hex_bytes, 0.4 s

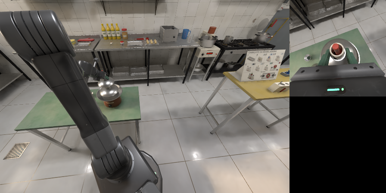R -330 468 657, 12 77 63, 98 0 -20, 47. Base. Camera 1484, 0 72 69, 100 0 0

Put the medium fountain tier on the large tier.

70D804930800800800AAA800800800
